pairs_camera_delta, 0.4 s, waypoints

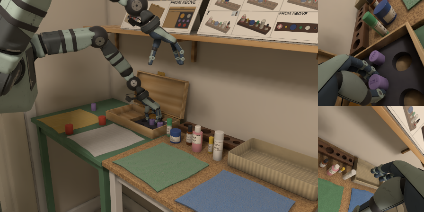R 20 -145 950, -1 95 31, 96 -7 26, 81, tips 13 -10 103, 18 89 104, 3 90 105, -11 90 102. L -30 71 1399, 0 95 32, -96 -8 25, 21, tips 13 -20 105, 21 -55 106, 5 -53 105, -8 -36 47. Base. Camera 1339, 1 -95 -32

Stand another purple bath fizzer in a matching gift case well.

R: position x=+0 y=+0 z=+0 rotation rx=+0.0 ry=+0.0 rz=+0.0 | L: position x=+0 y=+1 z=+0 grip=+4 thumb thumb_x=+0 thumb_y=+2 thumb_z=+0 index index_x=+0 index_y=-2 index_z=+0 middle middle_x=+0 middle_y=-2 middle_z=+0 ring ring_x=+0 ring_y=+0 ring_z=+0
